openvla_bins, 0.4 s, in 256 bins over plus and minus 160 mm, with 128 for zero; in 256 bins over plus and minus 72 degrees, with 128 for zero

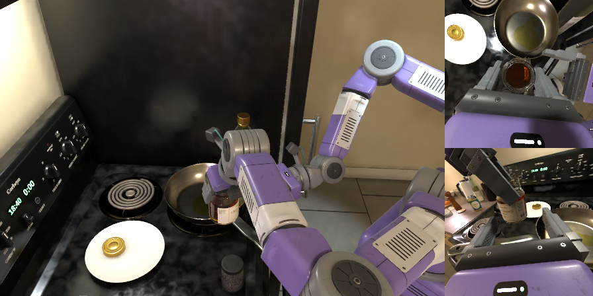R 60 114 910, -93 27 -23, -35 -54 77, 94. L 1 101 861, -18 45 88, 92 -23 31, 68. Camera 786, -1 -82 -58

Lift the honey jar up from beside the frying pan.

100 134 119 128 128 128 255 143 119 141 128 130 130 158
